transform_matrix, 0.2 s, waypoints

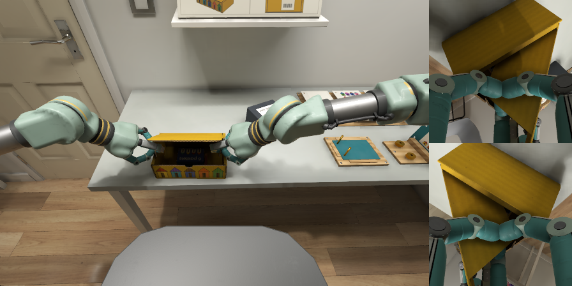R 479 -19 92, 33 53 -78, -94 24 -23, 2, tips 0 -7 129, 5 2 129, -13 4 135. L 479 170 93, 33 -53 -78, 94 25 23, 2, tips 0 8 129, 6 -2 129, -12 -5 135. Base. Head 0 47. Camera 105 1 531, 68 0 -73, 0 -100 0
right matrix: -0.065 -0.942 0.330 0.479 -0.811 0.242 0.532 -0.019 -0.581 -0.233 -0.780 0.092; gripper: 0.002; thumb: 0.000 -0.007 0.129; index: 0.005 0.002 0.129; middle: -0.013 0.004 0.135
left matrix: -0.069 0.940 0.335 0.479 0.811 0.248 -0.530 0.170 -0.581 0.235 -0.779 0.093; gripper: 0.002; thumb: 0.000 0.008 0.129; index: 0.006 -0.002 0.129; middle: -0.012 -0.005 0.135
base: 0.000 0.000 0.000
head: 0.000 0.821

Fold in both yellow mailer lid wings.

right matrix: -0.058 -0.944 0.324 0.478 -0.810 0.234 0.537 -0.018 -0.583 -0.232 -0.779 0.091; gripper: 0.006; thumb: 0.000 -0.015 0.132; index: 0.013 0.008 0.132; middle: -0.013 0.007 0.132
left matrix: -0.061 0.943 0.328 0.479 0.811 0.238 -0.534 0.168 -0.582 0.233 -0.779 0.091; gripper: 0.011; thumb: 0.000 -0.007 0.117; index: -0.014 0.008 0.109; middle: 0.016 0.009 0.104
head: -0.002 0.821
